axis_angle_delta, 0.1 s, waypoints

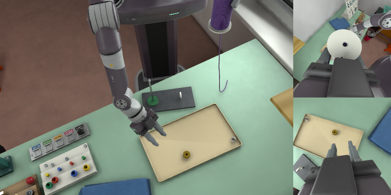R 606 -57 132, 44 46 -77, 73 -69 0, 39. L 379 185 562, 55 -57 -61, -72 -69 0, 60. Base. Camera 972 -35 1089, -50 -5 -87, 9 99 -11

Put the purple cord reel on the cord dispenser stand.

right position: 1.7 0.0 0.1; rotation: 0.02 0.11 -0.99 0.9
left position: 0.8 -3.3 -3.4; rotation: -0.01 0.02 -1.00 3.0; gripper: 5.5
base: 0.0 0.0 0.0
